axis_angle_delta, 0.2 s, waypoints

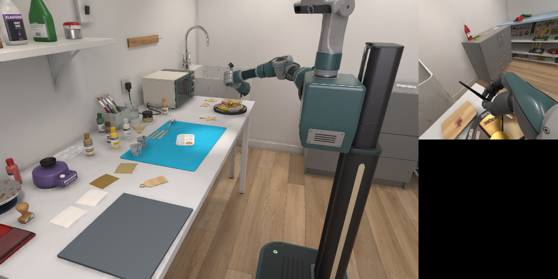R 455 -756 109, 29 -71 -64, -93 -37 -1, 4, tips 15 37 124, 24 56 125, 6 56 125, -10 43 56, -22 42 51. Base. Camera 146 957 554, 26 -87 -41, -96 -29 1

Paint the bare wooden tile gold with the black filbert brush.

position: 0.0 0.0 0.1; rotation: -0.87 -0.41 -0.25 0.1; gripper: 0.0; thumb: 0.1 1.6 -0.6; index: -0.2 -0.8 -0.3; middle: 0.0 -0.8 -0.3; ring: 0.0 0.0 0.0; little: 0.0 0.0 0.0
base: 0.0 0.0 0.0
